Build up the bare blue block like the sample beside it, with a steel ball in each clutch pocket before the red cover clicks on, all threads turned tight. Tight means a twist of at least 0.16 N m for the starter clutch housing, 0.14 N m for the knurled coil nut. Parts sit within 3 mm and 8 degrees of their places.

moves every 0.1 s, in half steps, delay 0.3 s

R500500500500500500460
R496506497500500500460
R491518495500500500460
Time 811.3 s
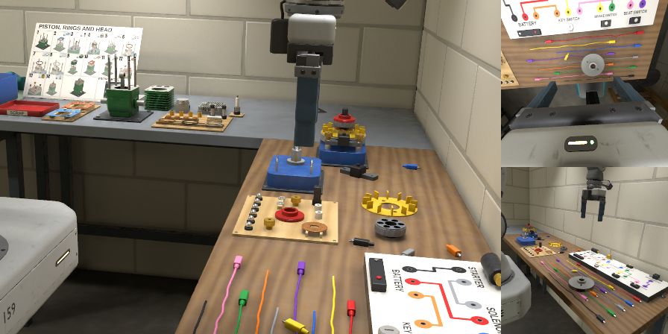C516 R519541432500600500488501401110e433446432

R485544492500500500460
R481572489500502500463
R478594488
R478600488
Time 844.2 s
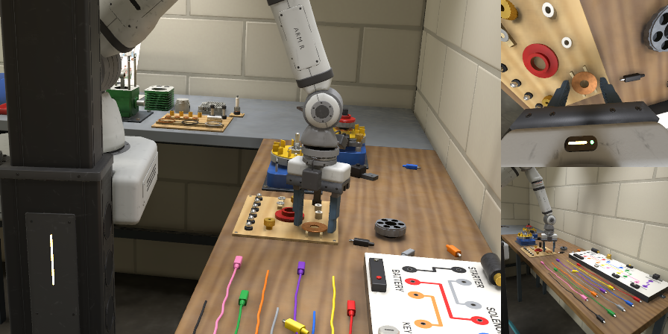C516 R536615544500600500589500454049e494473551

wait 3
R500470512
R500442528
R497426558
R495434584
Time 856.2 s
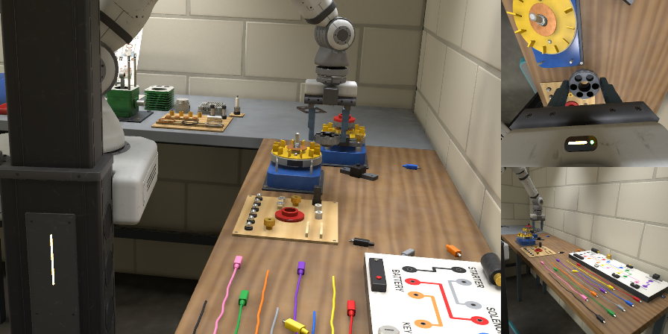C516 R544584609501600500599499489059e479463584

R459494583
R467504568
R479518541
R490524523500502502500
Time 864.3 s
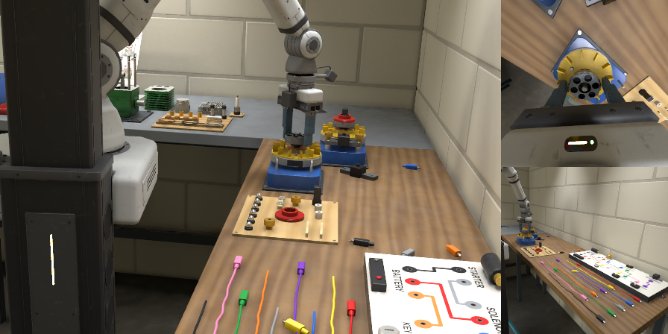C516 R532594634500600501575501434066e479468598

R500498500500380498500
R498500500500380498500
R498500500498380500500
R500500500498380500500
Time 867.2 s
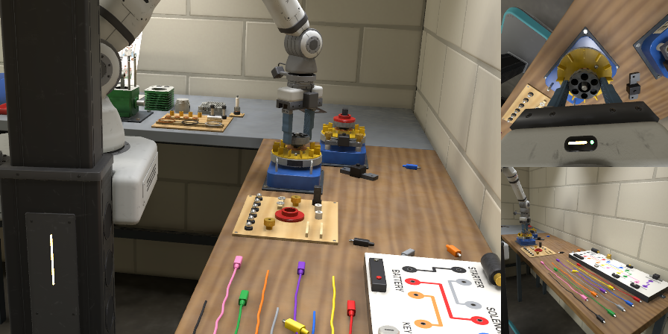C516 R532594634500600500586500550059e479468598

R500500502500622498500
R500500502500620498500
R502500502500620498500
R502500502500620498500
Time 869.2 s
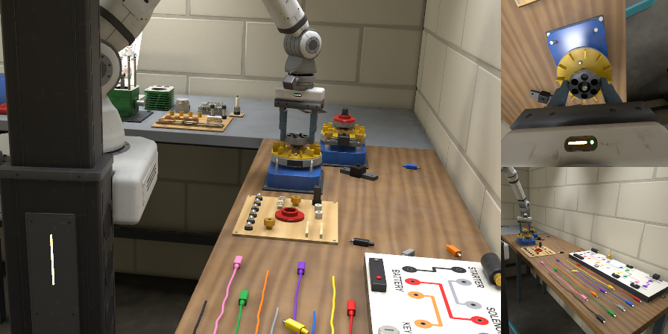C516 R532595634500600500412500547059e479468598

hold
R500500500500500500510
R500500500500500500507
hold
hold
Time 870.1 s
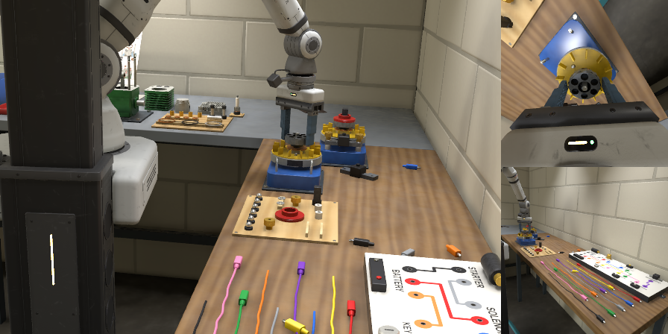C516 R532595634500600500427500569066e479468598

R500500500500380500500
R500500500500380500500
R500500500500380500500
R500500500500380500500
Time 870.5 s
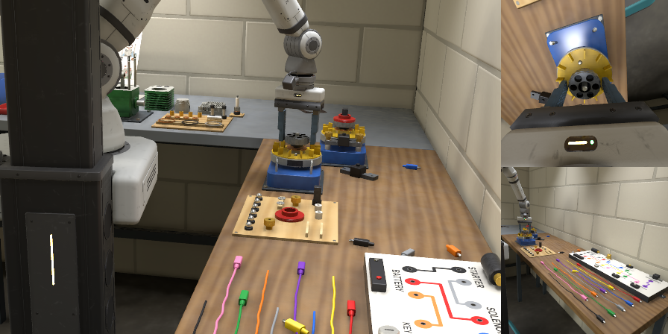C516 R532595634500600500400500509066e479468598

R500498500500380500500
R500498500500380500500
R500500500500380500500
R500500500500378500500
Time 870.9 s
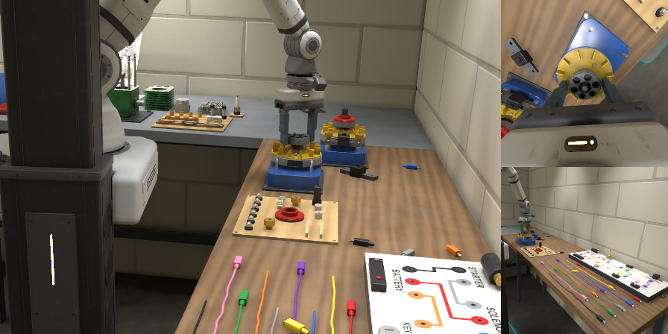C516 R532595634500600501426501433066e479468598

R500500500498378500500
R500498500498380500500
R500500500500380500500
R500500500500380500500
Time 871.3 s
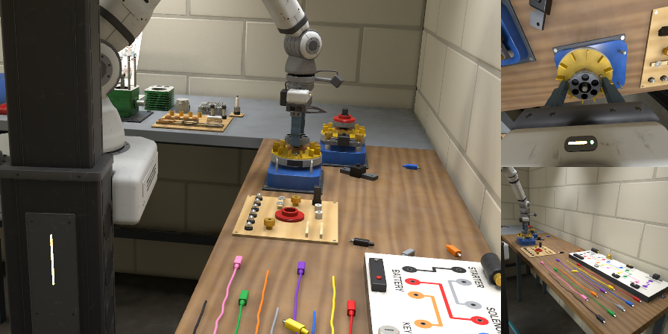C516 R532595634500600501500501400066e479468598

R500500498500380500500
R498500500500380500500
R500500500500380500500
R500500500500378500500
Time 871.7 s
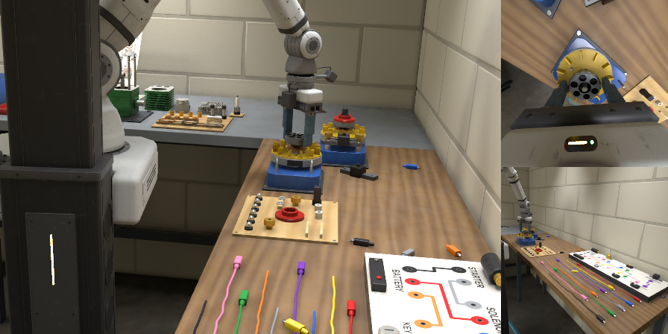C516 R532595634500600501574500433066e479468598

R500500500500378500500
R500500500500380500500
R500500500500380500500
R500498500500380500500
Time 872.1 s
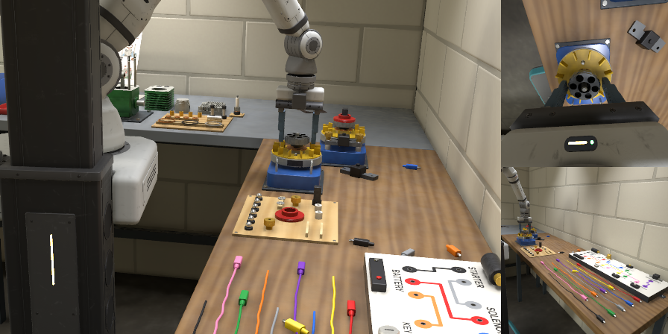C516 R532595634500600501600500510066e479468598

R500500500500380498500
R500500500500380498500
R498500500498380500500
R500498500498380500500
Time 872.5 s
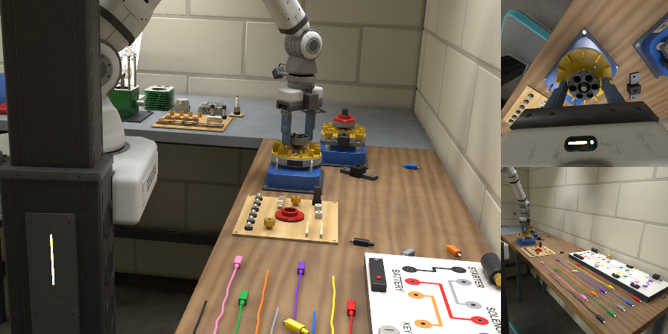C516 R532595634500600501560500580066e479468598

R500500500500396500500
R500500498500438500500
hold
hold
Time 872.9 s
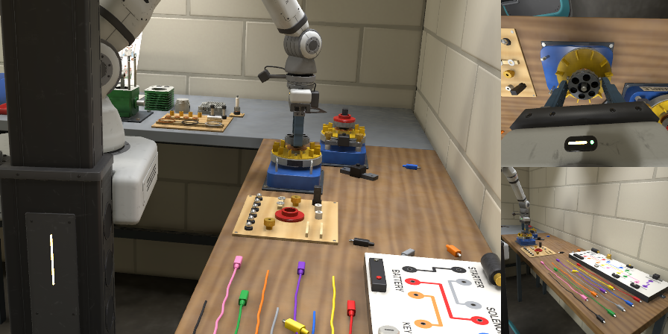C516 R532595634500600500482500598066e479468599

R500500500500500500482
hold
hold
hold
hold
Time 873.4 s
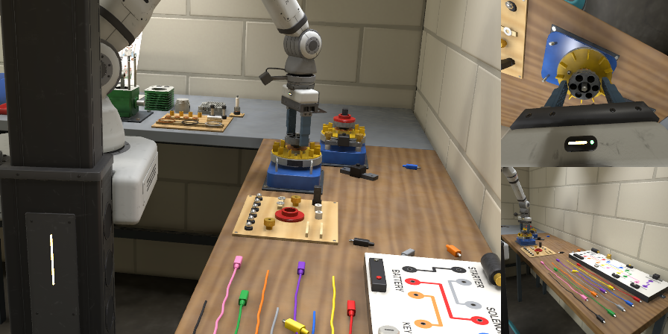C516 R532595634500600500465500594066e479468599

hold
R500498500502504500500
R500498500502538500500
R500498500502582500500
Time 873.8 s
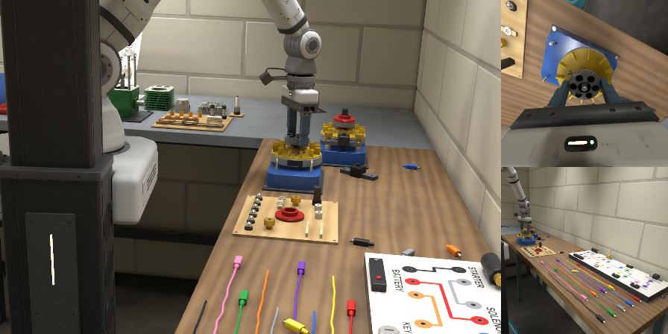C516 R532595634500600500465500594059e479468599

R500498500502612500500
R500498500502620500500
R500498500502620500500
R500498500502620498500
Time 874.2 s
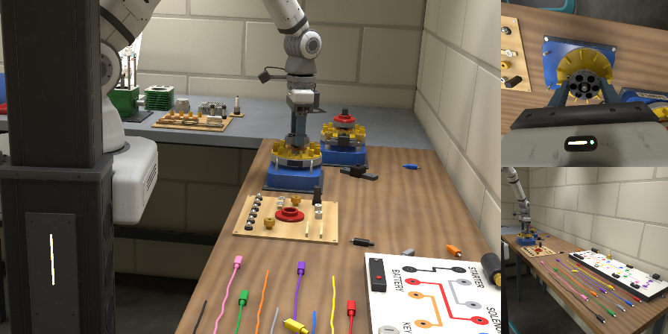C516 R532595634500600500511500599059e479468599

R500498500502620498500
R500498500502620498500
R500498502502620498500
R500498502500622498500
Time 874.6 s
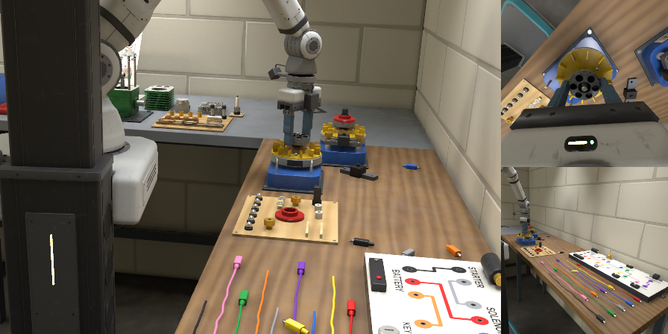C516 R532595634500600500581500559059e479468599

R500498502500622498500
R500498502500620498500
R500498502500620498500
R500498500500620498500
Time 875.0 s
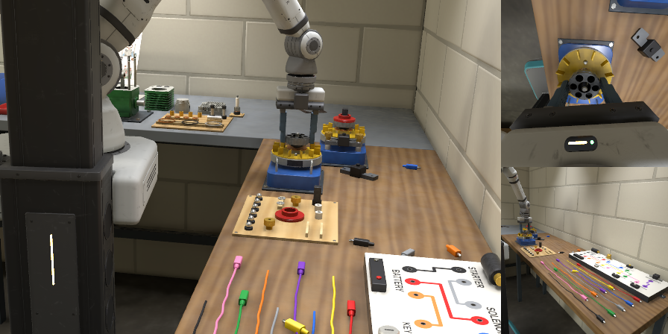C516 R532595634499600500598501480059e479468599

R500498500500620498500
R500498500500620498500
R500498500500620498500
R500498500500620500500
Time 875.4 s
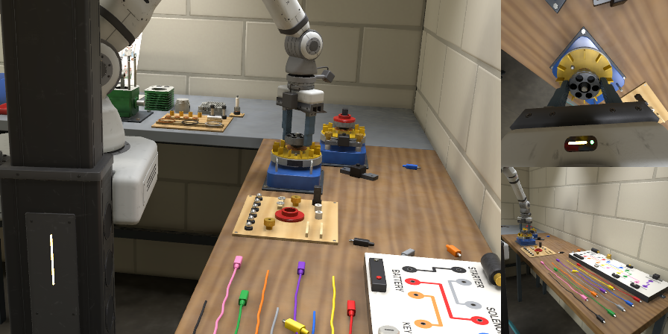C516 R532595634500600501551501414059e479468598

R500498500500622500500
R500498500500622500500
R500498500500620500500
R500498500500620500500
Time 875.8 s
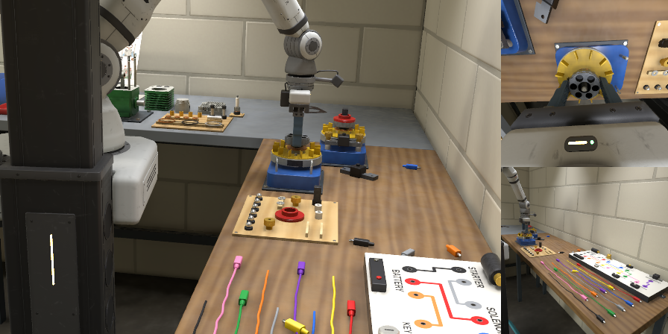C516 R532595634500600501471501404059e479468598

R500498500500620500500
R500498500500620500500
R500498500500620500500
R500498500500622500500
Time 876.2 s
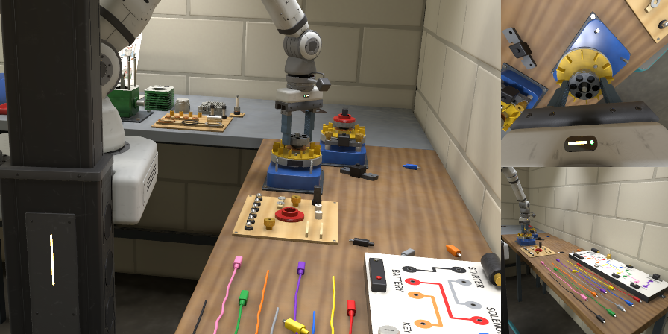C516 R532595634501600501410501457059e479468598

R500500500500622500500
R500498500500618500500
R500498500500582500500
R500498500500538500500
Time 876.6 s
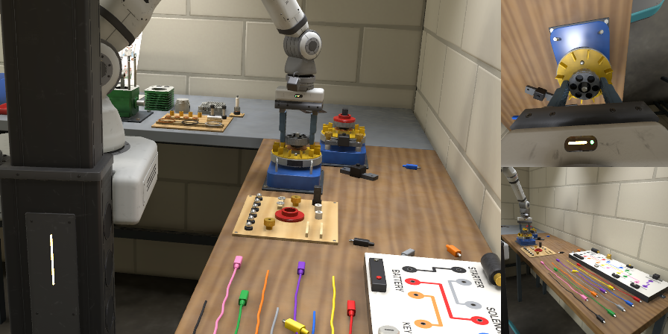C516 R532595634501600500407500538059e479468599

hold
hold
hold
hold
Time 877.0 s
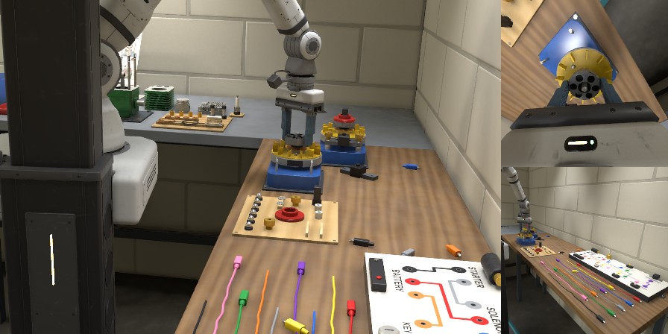C516 R532595634500600500427500569059e479468599

hold
hold
R500496500
hold
hold
R500496500500500500510
R500496500500500500508
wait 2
R500502500500484500500
R500502500500440500500
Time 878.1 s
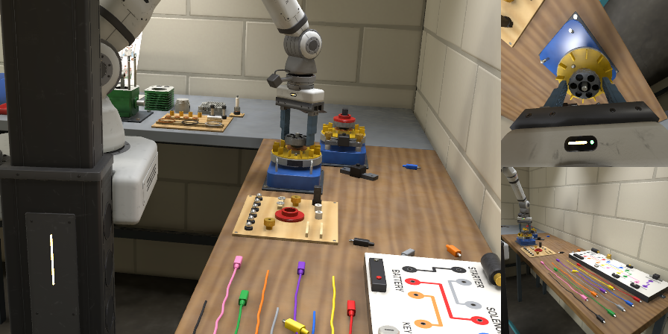C516 R532595634501600500427500569067e479468599

R500500500500402500500
R500500500500382500500
R500500500500380500500
R500500500500380500500
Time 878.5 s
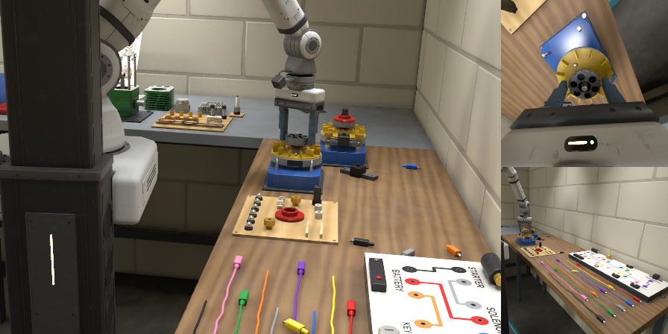C516 R532595634501600500408500539067e479468599

R500498500500380500500
R500498500500380500500
R500500500500380500500
R500500500498380500500
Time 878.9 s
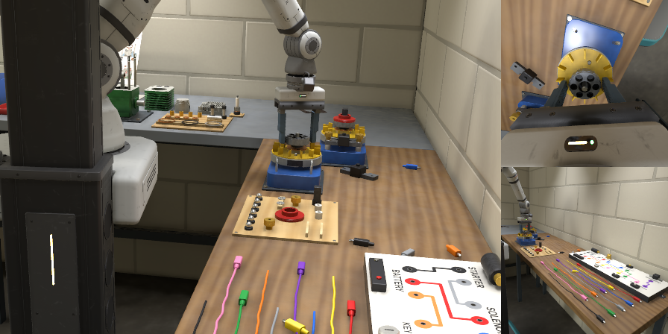C516 R532595634501600501409501459067e479468598

R500500500498378500500
R498498500500378500500
R500500500500380500500
R500500500500380500500
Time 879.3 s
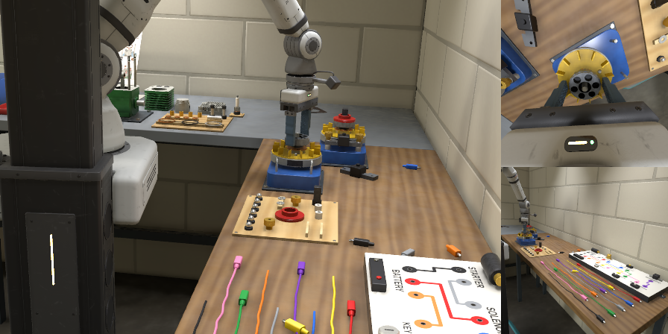C516 R532595634501600500469501405067e479468599

R500500500498380500500
R500500500498380500500
R500500500500380500500
R500500500500378500500
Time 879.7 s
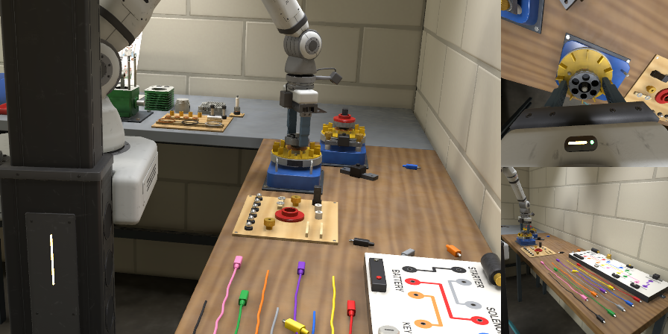C516 R532595634500600501550500413067e479468598

R500500498500378500500
R500498500498380500500
R500498500498380500500
R500500500500380500500
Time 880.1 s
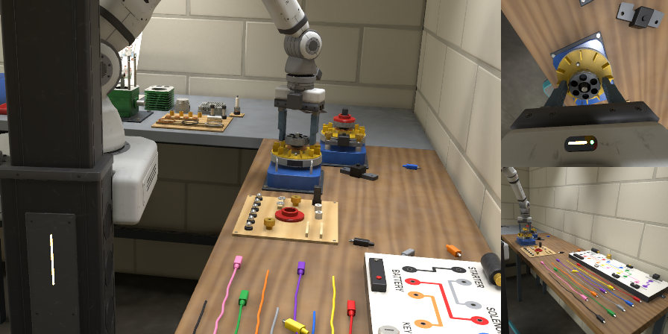C516 R532595634500600501598500479067e479468598

R500500500500380500500
R500500500500380500500
R500500500500378500500
R498500500500380500500
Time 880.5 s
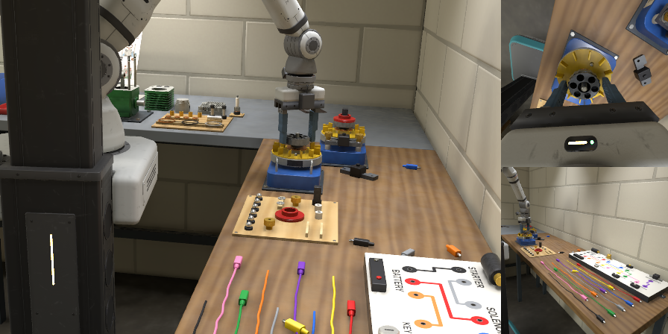C516 R532595634500600501582500558067e479468598

R500500498500380500500
R500498500500380500500
R500500500500396500500
R500500500500440500500
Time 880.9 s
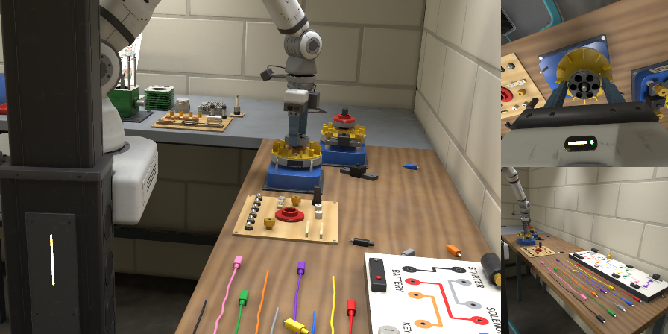C516 R532595634500600501512499599067e479468598

R500500500500478500500
hold
hold
hold
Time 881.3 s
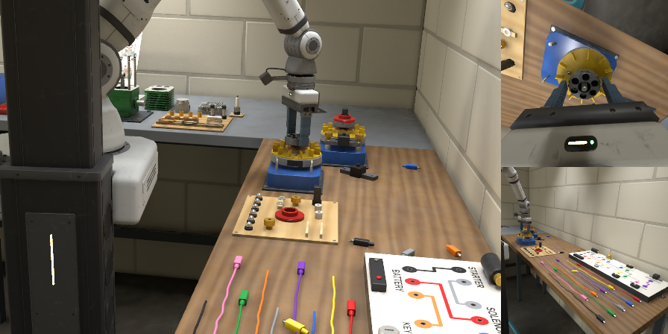C516 R532595634500600500465500594067e479468598

hold
hold
hold
hold
R500502500500500500481
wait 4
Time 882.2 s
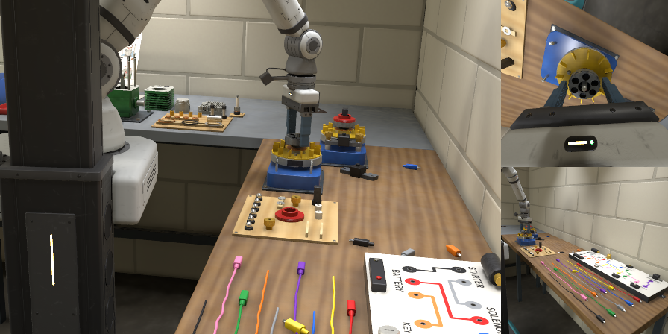C516 R532595634500600500465500594064e479468599

hold
R498498500500518500500
R498498500500560500500
R498498500500598500500
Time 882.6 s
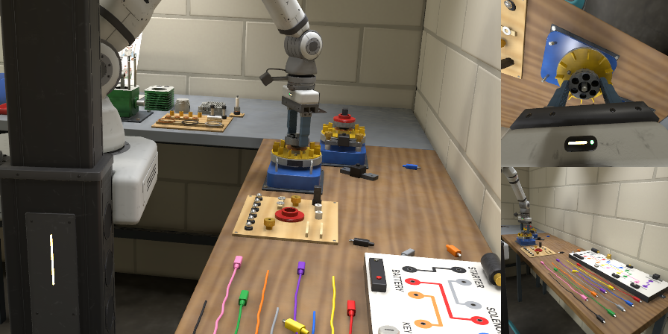C516 R532595634500600500465500594058e479468599

R498498500500618500500
R498498500500622500500
R498498500500622500500
R500498502500620500500
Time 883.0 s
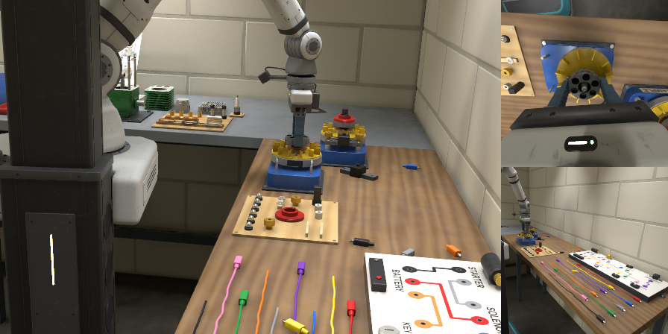C516 R532595634500600500520500598058e479468599

R500498502500620500500
R500498502500622500500
R500498502500622500500
R500498502500622500500
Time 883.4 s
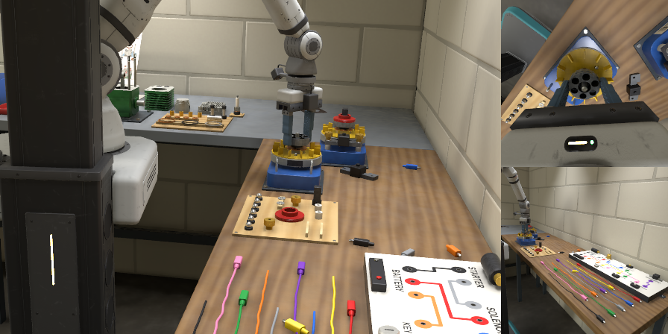C516 R532595633500600500586500551058e479468599

R500498502500622500500
R500498502500622500500
R500498502500622500500
R500498502500622500500
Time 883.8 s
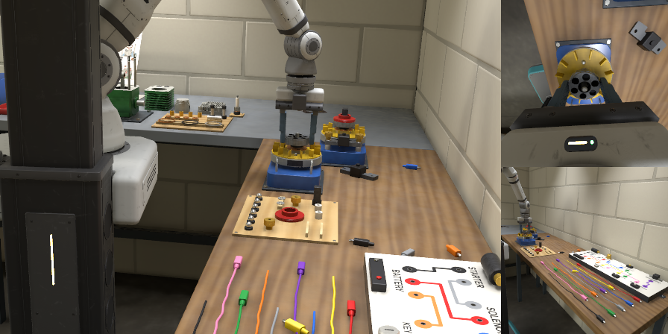C516 R532595633500600500596500471058e479468599

R502498502500620500500
R502498502500620500500
R502498502500620498500
R502498500500620498500
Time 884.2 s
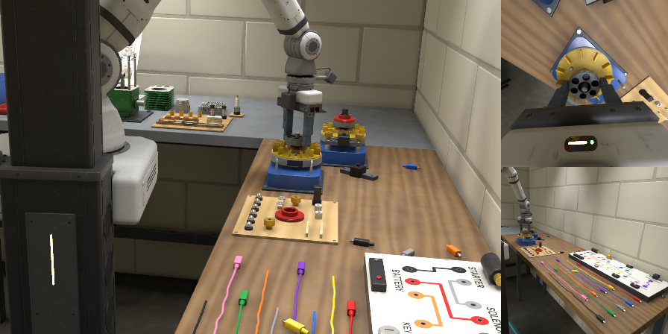C516 R532595634500600500542500409058e479468599

R502498500500620498500
R502498500500622500500
R502498500500622500500
R502498500500620500500
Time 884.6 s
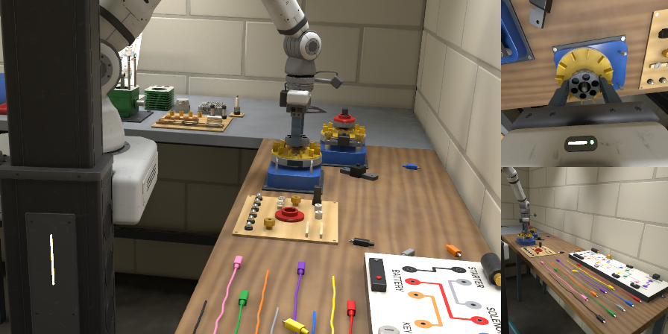C516 R532595634500600500462500408058e479468599

R500498500500620500500
R500498500500620498500
R500498500500620498500
R500498500500620500500
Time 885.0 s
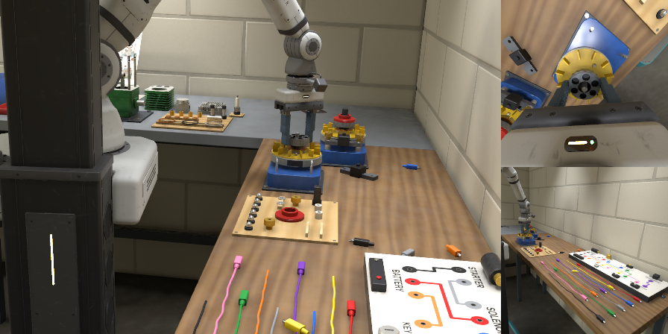C516 R532595634500600500406500466058e479468599

R500498500500622498500
R500498500500604498500
R500498500500562498500
hold
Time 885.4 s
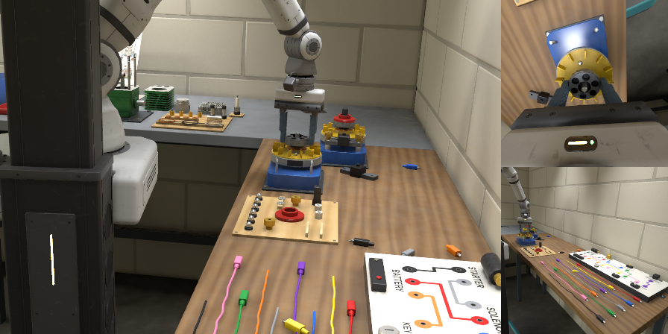C516 R532595634500600500412500547058e479469599

hold
hold
hold
R500498500500500500510
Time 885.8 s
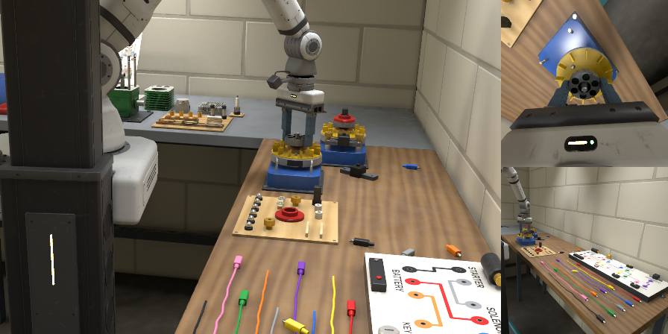C516 R532595634500600500428500569058e479468599

R500498500500500500508
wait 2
R498500500500496500500
R498500500500462500500
R500500500500418500500
R500500500500388500500
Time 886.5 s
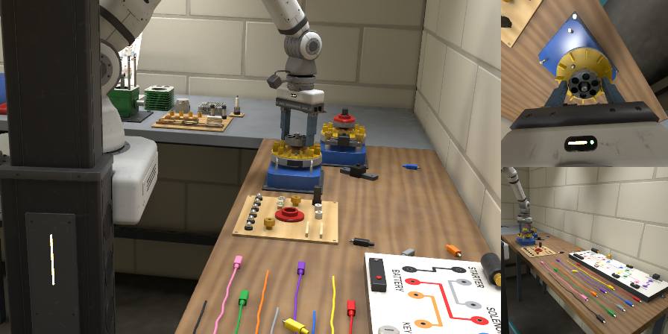C516 R532595634500600500428500569066e479468599

R500500500500380500500
R500500500500380500500
R500500500500380500500
R500500500500380500500
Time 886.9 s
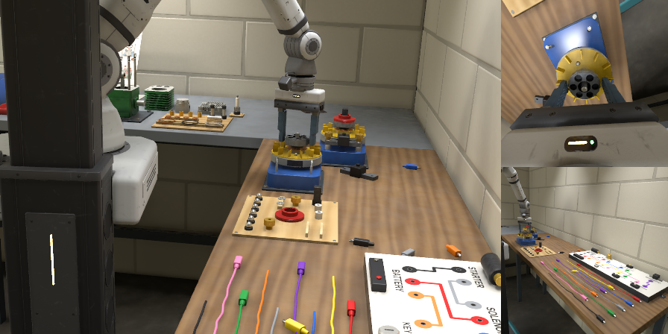C516 R532595634500600500402500519066e479468599

R500500500500380500500
R500498500500380500500
R500500498500380500500
R500500498500380500500
